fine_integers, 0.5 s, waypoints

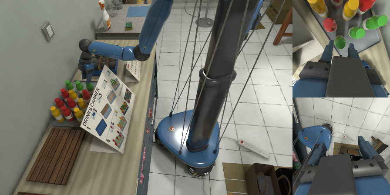R 321 -495 975, 0 0 -100, 0 -100 0, 94. L 208 695 953, -15 28 -95, 88 48 0, 44. Base. Camera -736 491 1761, 64 -11 -76, -25 -96 -7
32064,-49478,97459,31407,3,-18,9400,20777,69466,95336,-14600,-24469,-2382,4358,0,0,0

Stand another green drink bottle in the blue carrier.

32096,-49517,97458,31408,3,-18,9400,20722,69473,93490,-14989,-24249,-2430,4358,-16,4,1
